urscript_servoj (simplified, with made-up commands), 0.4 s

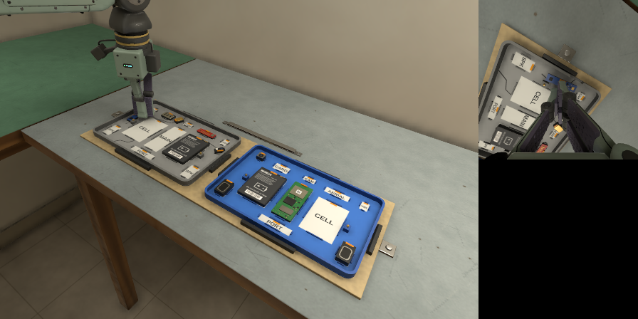R joints -61 108 95 91 72 85 -129, 758 142 24, 0 0 -100, 98 19 0, 0. Torso joints 587. Camera 219 -205 381, 77 16 -62, 26 -96 7
servoj([-1.0605, 1.8869, 1.6572, 1.5806, 1.2577, 1.4840, -2.2559])
rq_move(255)
set_torso([0.587])

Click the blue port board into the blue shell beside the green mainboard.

servoj([-1.0715, 1.8962, 1.6471, 1.5975, 1.2467, 1.4890, -2.2650])
rq_move(253)
